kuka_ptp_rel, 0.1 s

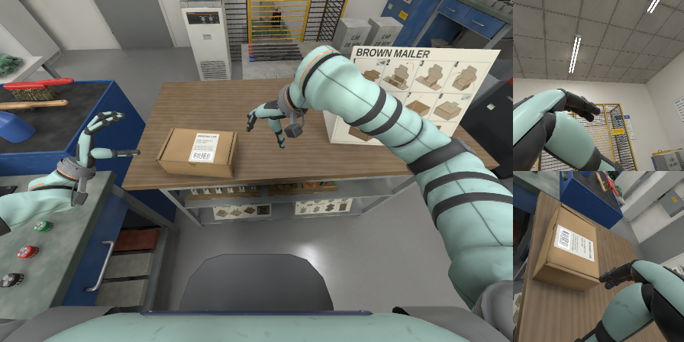R joints 68 40 -41 117 96 -100 56, 449 -21 1026, 0 0 -100, 60 80 0, 81, tips 12 -12 102, 18 91 104, 3 91 105. L joints -7 89 -18 114 46 56 27, 435 321 1043, 56 -79 -24, -51 -10 -86, 78, tips 12 6 104, 18 -84 105, 4 -85 106. Torso joints 243. Base. Head 0 50. Camera 132 1 1355, 54 0 -84, 0 -100 0

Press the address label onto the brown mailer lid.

L: PTP_REL {A1 -0.20, A2 0.07, A3 0.10, A4 0.09, A5 0.03, A6 0.10, A7 -0.11}
